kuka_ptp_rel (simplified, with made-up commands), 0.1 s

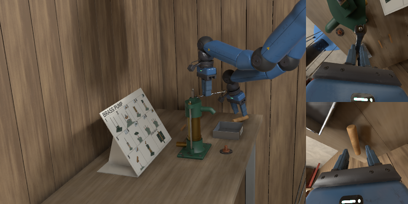R joints 18 18 60 -19 -84 110, 464 -418 845, -20 -28 -94, 82 -57 -1, 52. L joints -32 37 66 1 -102 -103, 563 -88 1037, 0 -1 -100, 70 -71 1, 13. Torso joints 830. Base. Camera 140 1584 1497, 37 -89 -27, -93 -37 -6

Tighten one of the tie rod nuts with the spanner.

R: PTP_REL {A1 -0.03, A2 -0.05, A3 0.11, A4 -0.01, A5 -0.05, A6 0.01}
L: PTP_REL {A1 0.07, A2 -0.46, A3 0.82, A4 -0.16, A5 -0.40, A6 -2.15}
L: GRIP(0.0)
SET_base({forward 0.2, left -0.3, turn_left -0.05})
